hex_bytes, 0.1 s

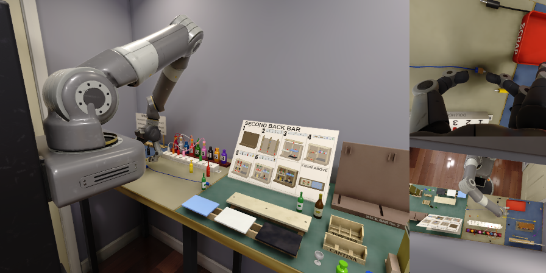R -288 365 968, -19 97 -12, -86 -11 50, 33, tips 0 -30 158, 30 125 156, 0 27 160, -30 125 157. Base. Camera 1275, 0 25 97, 100 -1 0

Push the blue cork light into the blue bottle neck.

7F98018007B78338F6C77800800800800800800800800800800800800800800800
